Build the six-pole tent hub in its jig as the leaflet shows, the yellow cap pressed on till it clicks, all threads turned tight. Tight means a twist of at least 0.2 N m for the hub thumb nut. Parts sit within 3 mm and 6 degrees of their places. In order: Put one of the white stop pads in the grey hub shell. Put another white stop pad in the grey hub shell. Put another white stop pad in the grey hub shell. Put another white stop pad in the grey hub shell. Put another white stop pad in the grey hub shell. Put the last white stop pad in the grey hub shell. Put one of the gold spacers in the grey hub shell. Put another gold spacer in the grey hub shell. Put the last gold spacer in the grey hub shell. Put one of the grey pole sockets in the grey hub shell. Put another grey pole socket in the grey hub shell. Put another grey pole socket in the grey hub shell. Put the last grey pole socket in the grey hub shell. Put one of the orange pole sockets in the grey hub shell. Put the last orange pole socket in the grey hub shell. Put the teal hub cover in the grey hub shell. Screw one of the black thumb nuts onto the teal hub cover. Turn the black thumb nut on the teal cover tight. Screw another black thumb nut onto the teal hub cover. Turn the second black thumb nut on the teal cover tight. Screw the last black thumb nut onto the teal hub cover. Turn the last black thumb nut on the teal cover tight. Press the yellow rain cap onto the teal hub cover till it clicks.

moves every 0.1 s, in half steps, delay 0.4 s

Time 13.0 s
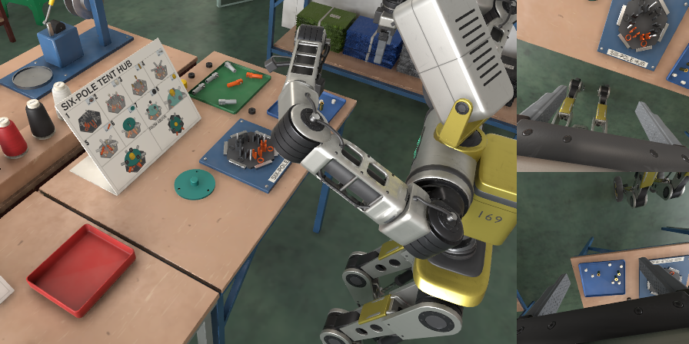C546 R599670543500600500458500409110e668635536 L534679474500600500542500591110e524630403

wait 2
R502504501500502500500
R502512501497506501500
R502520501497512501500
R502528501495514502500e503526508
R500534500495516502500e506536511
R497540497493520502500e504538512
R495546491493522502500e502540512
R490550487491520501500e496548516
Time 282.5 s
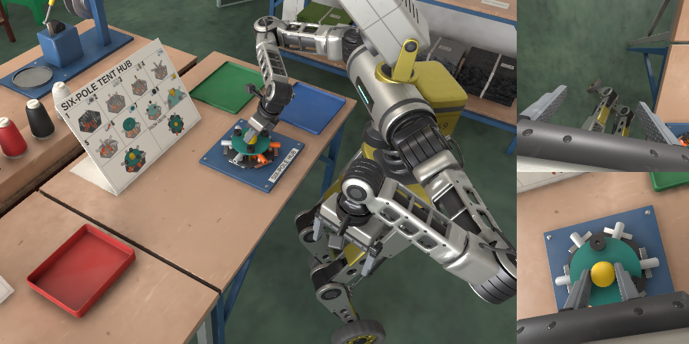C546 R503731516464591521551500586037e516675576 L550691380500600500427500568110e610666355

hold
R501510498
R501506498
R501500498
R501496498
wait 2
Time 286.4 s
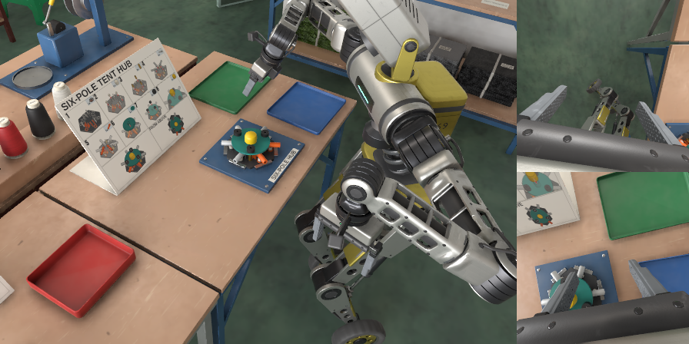C546 R505707548465591520550500586080e547662605 L550692380500600500427500568110e610666355

done
